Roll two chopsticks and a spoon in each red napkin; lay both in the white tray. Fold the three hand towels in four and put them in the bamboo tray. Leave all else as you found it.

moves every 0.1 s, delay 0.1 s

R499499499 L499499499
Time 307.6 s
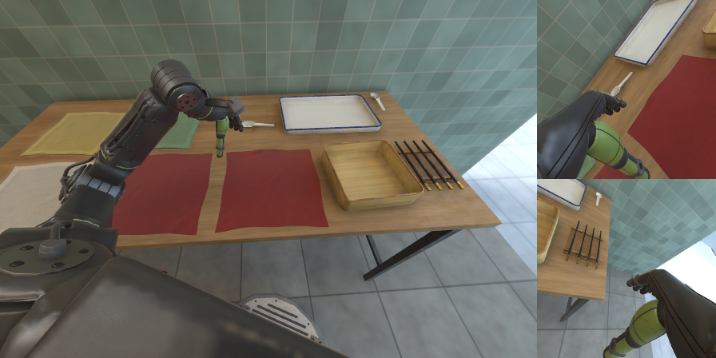C551 R651571288501600500535500594096t515488623i521606624m504606625r487607622l472604602e633555197 L477589358500600499464499407096t515512623i521394624m504394625r487393622l472396602e410586312 E520551

E510499
E534496
E567492
E598488
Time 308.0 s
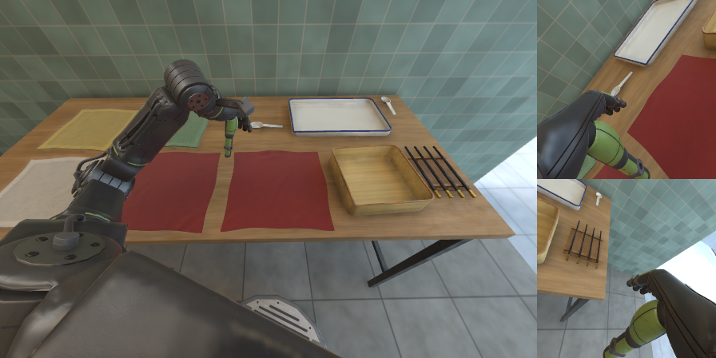C551 R655572276500600500542500591096t515488623i521606624m504606625r487607622l472604602e630555187 L487589359500600499457499410096t515512623i521394624m504394625r487393622l472396602e417586319 E525551

E619486
E623485
E610487
E581490
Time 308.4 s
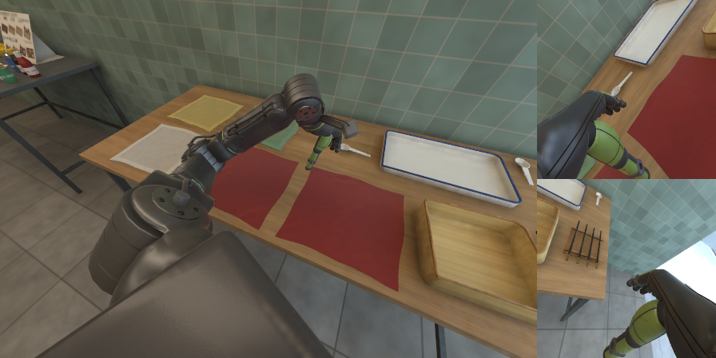C547 R658573198500600500580500560096t515488623i521606624m504606625r487607622l472604602e594556131 L550591351499600499419499441096t515512623i521394624m504394625r487393622l472396602e469587348 E553547

hold
hold
hold
hold
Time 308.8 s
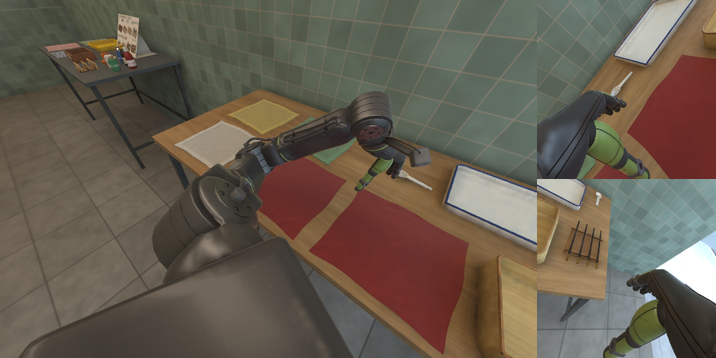C546 R648573165500600500591500541096t515488623i521606624m504606625r487607622l472604602e571557114 L575591338499600500409499459096t515512623i521394624m504394625r487393622l472396602e495588353 E566546

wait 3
E497500
E482500
E457500
E428500
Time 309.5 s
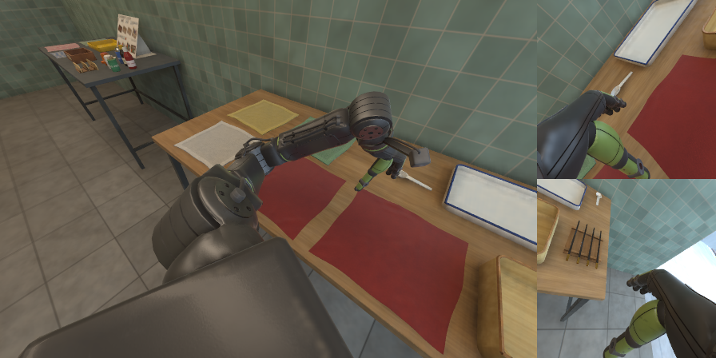C546 R650573171500600500590500544096t515488623i521606624m504606625r487607622l472604602e575557116 L571591340499600499410499456096t515512623i521394624m504394625r487393622l472396602e490588352 E564546

E399500
E375500
E355500
E342500
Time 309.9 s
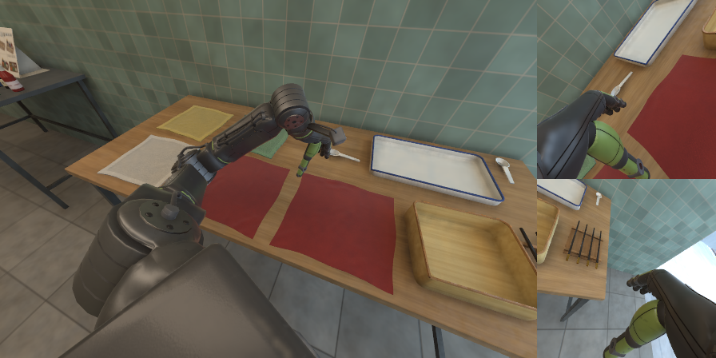C546 R661573227501600500568500574096t515488623i521606624m504606625r487607622l472604602e611557150 L527591357499600499432499427096t515512623i521394624m504394625r487393622l472396602e447588339 E543546

E335500
E337500
E346500
E361500
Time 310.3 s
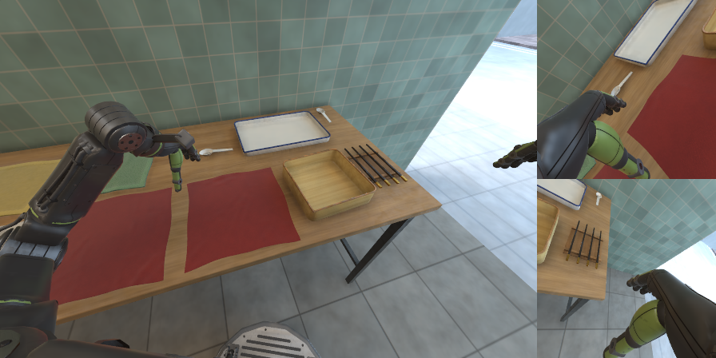C546 R626573330500600500504500600096t515488623i521606624m504606625r487607622l472604602e637557239 L439591341500600499496499400096t515512623i521394624m504394625r487393622l472396602e390588277 E502546

E383500
E410500
E441500
hold
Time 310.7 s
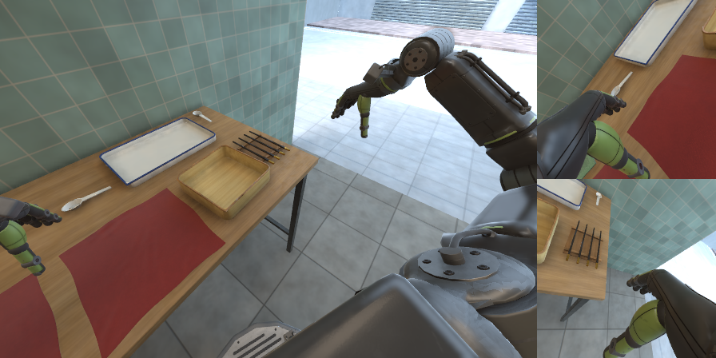C546 R550573381500600500448500585096t515488623i521606624m504606625r487607622l472604602e610557311 L388591287501600499552499414096t515512623i521394624m504394625r487393622l472396602e382588206 E469546

hold
hold
hold
hold
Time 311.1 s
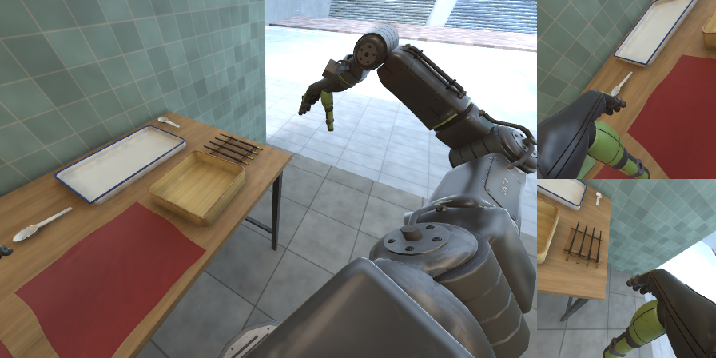C546 R539573384500600500442500581096t515488623i521606624m504606625r487607622l472604602e604557319 L384591278501600499558499418096t515512623i521394624m504394625r487393622l472396602e384588197 E464546

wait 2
B500499502
B501494508
B501488518
L501499501 B502482528
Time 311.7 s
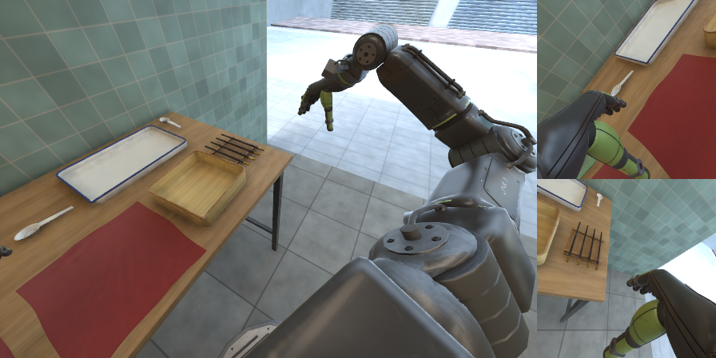C546 R539573384500600501442500581096t515488623i521606624m504606625r487607622l472604602e605557318 L384591279501600499558499418096t515512623i521394624m504394625r487393622l472396602e384588199 E464546

R502500501 B503476536
B504471544
B505466552
B506462559
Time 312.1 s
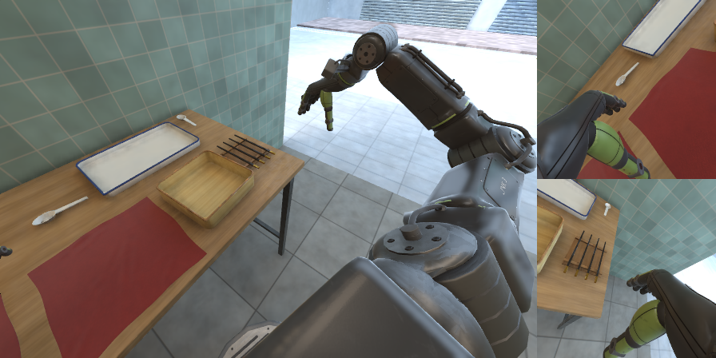C546 R539573384500600501442500581096t515488623i521606624m504606625r487607622l472604602e604557319 L384591279501600499558499418096t515512623i521394624m504394625r487393622l472396602e385588198 E464546

B507458565
B508455570
B509452574
B509450577
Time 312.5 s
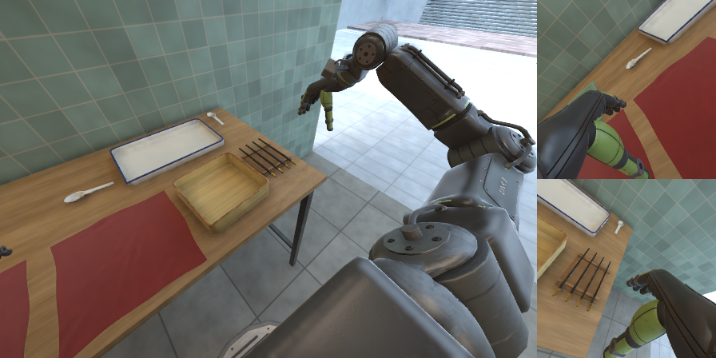C546 R539573384500600501442500581096t515488623i521606624m504606625r487607622l472604602e604557315 L384591279501600499558499418096t515512623i521394624m504394625r487393622l472396602e382588200 E464546

B509449579
B509448580
B509448580
B509449579
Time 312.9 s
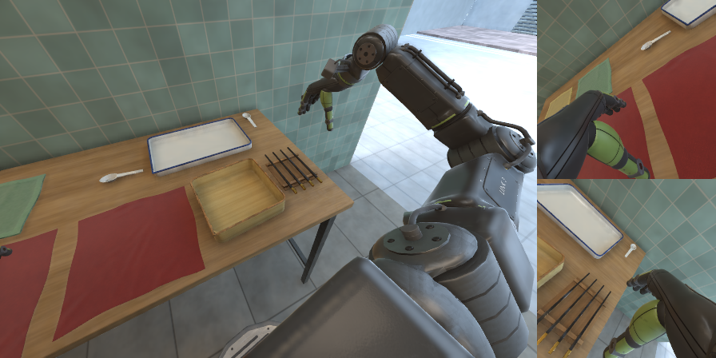C546 R539573384500600501442500581096t515488623i521606624m504606625r487607622l472604602e604557314 L384591279501600499558499418096t515512623i521394624m504394625r487393622l472396602e381588200 E464546

B509451576
B508454572
B507457567
B506460561
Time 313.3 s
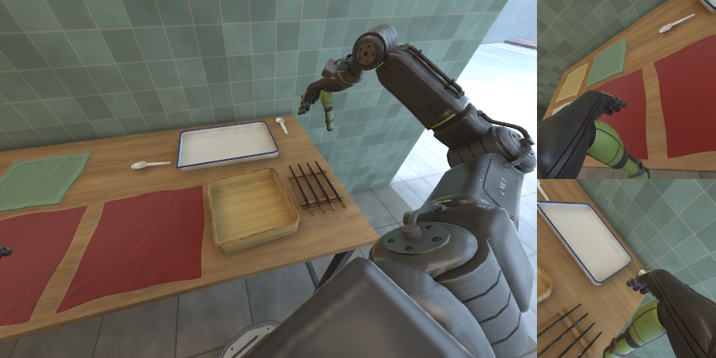C546 R538573383500600500442500581096t515488623i521606624m504606625r487607622l472604602e604557314 L384591278501600499558499418096t515512623i521394624m504394625r487393622l472396602e381588199 E464546

B506464555
B505469548
B503474540
B502480531
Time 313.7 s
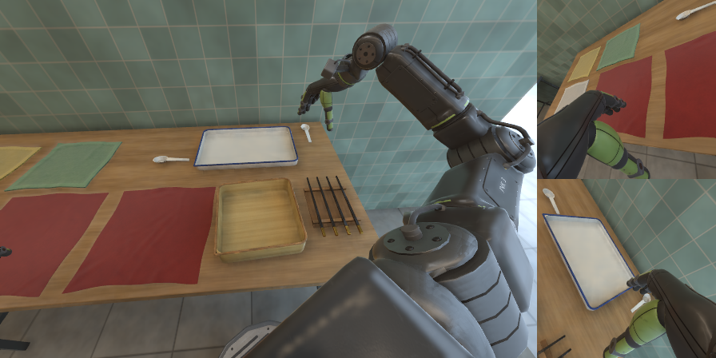C546 R538573383500600500442500581096t515488623i521606624m504606625r487607622l472604602e603557316 L383591278501600499558499418096t515512623i521394624m504394625r487393622l472396602e382588198 E464546

B502486522
B501492513
hold
hold
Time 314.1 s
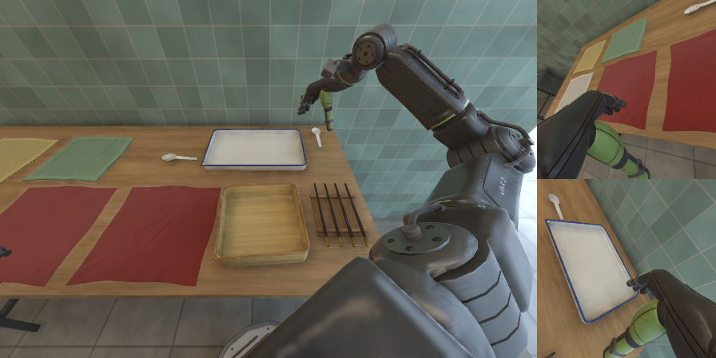C546 R538573383500600500442500581096t515488623i521606624m504606625r487607622l472604602e603557318 L383591278501600499558499418096t515512623i521394624m504394625r487393622l472396602e384588197 E464546

hold
hold
hold
hold
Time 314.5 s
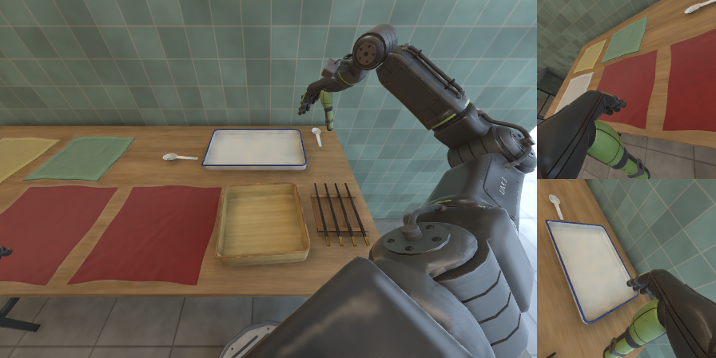C546 R539573384500600501442500581096t515488623i521606624m504606625r487607622l472604602e604557319 L384591279501600499558499418096t515512623i521394624m504394625r487393622l472396602e385588198 E464546

Ri499500500m500490500r500497501
Ri497500500m500466493r500476499l501488505
Ri495500500m501446471r501442481l505457504
Ri495500500m502453457r502442455l507438480
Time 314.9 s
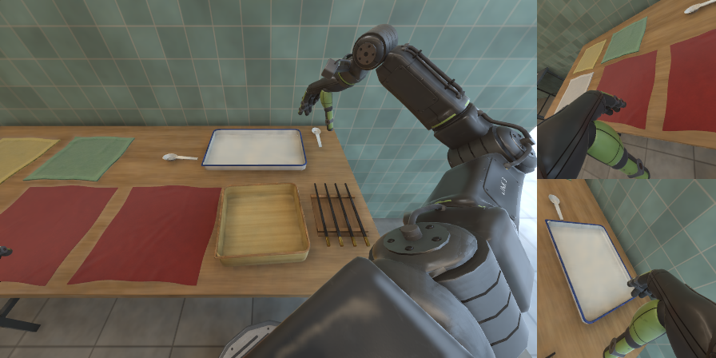C546 R539573384500600500442500581090t515488623i519606624m504580621r487588622l473595606e604557319 L384591279501600499558499418096t515512623i521394624m504394625r487393622l472396602e384588197 E464546

Rm501476463r503465451l505452456
Rm501493482l502481459
Rm501498493l500499478
Rm500499495l500501493
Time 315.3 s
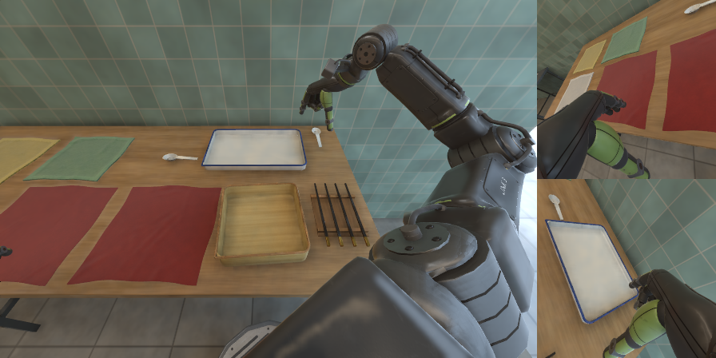C546 R539573384500600501442500581072t515488623i515605624m506544579r490539571l478538565e604557319 L384591279501600499558499418096t515512623i521394624m504394625r487393622l472396602e384588197 E464546

Rm500500496r500501496l501501496
hold
Rr500500498
Rr500500499
hold
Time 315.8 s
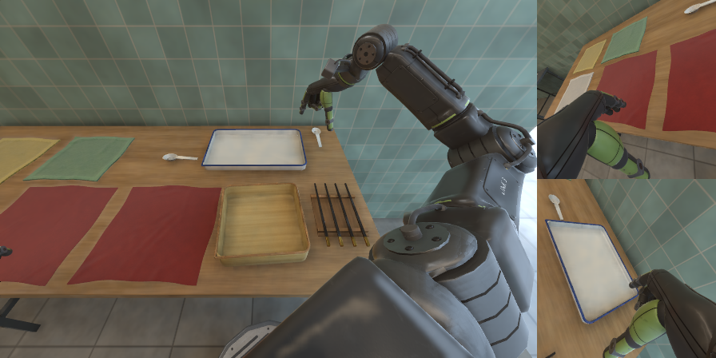C546 R539573384500600500442500581072t515488623i515605624m506544575r490540566l479539559e604557319 L384591279501600499558499418096t515512623i521394624m504394625r487393622l472396602e384588197 E464546

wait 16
R505503505502496498500t500505502i500490502
R510508511503491496500t500512502i500483502
R512511514504489495500t500512501i500485501
R512512516505489495500t500511500i500489500
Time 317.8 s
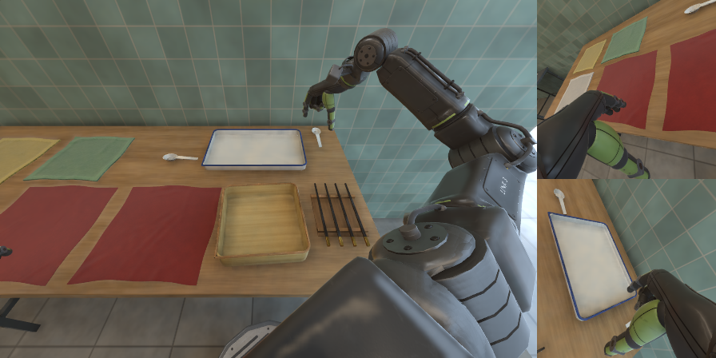C546 R542576387504600504435500576056t515496625i515592626m506544575r490540566l479539559e604557318 L384591279501600499558499418096t515512623i521394624m504394625r487393622l472396602e384588198 E464546

R512514517506488495500t500509500i500489500
R512515517506487495500t500511500i500489500
R512516518506487495500t500511500i500489500
R512516520507487495500t500509500i500495500
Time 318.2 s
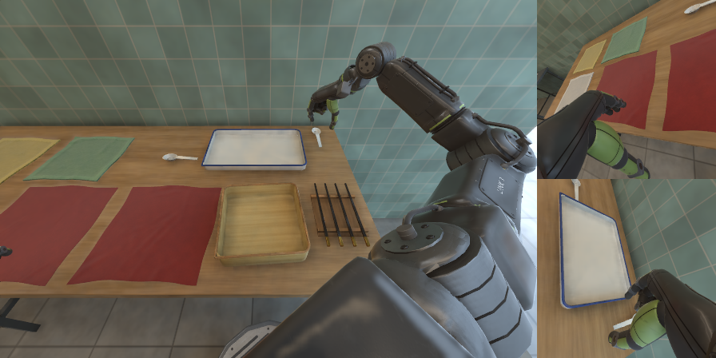C546 R548582396510599513422500563036t515509625i515578626m506544574r490540566l479539559e604558318 L384591279501600499558499418096t515512623i521394624m504394625r487393622l472396602e384588197 E464546

R511517520507486495500t500509500i500496500
R509518520507486495500t500502499i500493499
R508518521508486496500t501517497i502479495m500500497r500500498l500500498
R508519521508486497500t500504499i500496499m500500499r500500499l500500501
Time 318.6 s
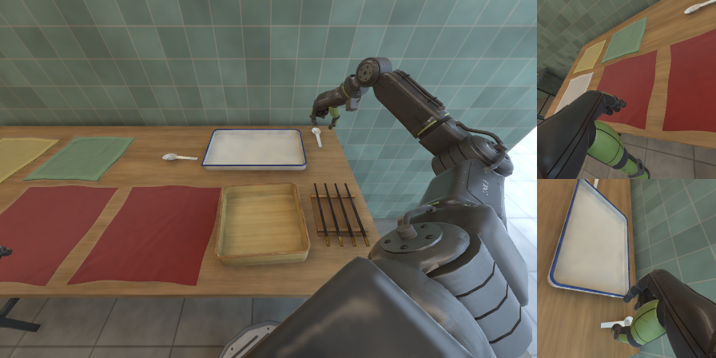C546 R553592407513595528410500543018t515521624i516565624m506544573r490540566l479539559e600565321 L384591279501600499558499418096t515512623i521394624m504394625r487393622l472396602e384588197 E464546

R507519521508486497500t499500500i499507501m500500501r500500501l500500501
R505518520508486497500t499495501r500500501
R504518519508486498500
R504518519508487499500
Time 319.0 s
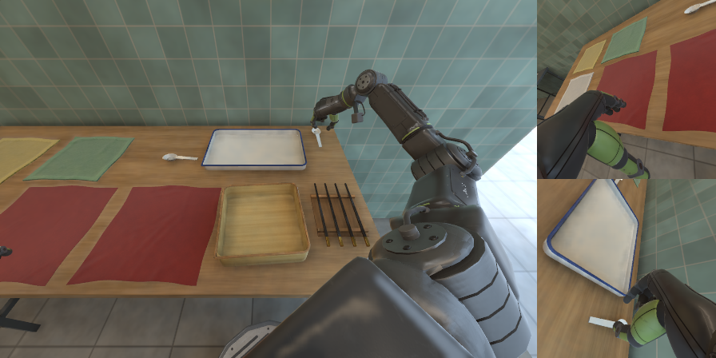C546 R556600417509591541403500523021t515522624i515571625m506544574r490540566l479539560e593572325 L384591279501600499558499418096t515512623i521394624m504394625r487393622l472396602e384588197 E464546

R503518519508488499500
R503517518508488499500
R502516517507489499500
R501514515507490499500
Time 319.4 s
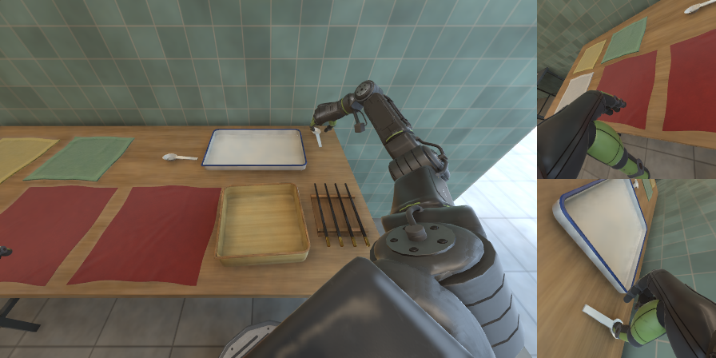C546 R558608425503586550400499508021t515521624i515572625m506544574r490540566l479539560e587575329 L384591279501600499558499418096t515512623i521394624m504394625r487393622l472396602e384588197 E464546

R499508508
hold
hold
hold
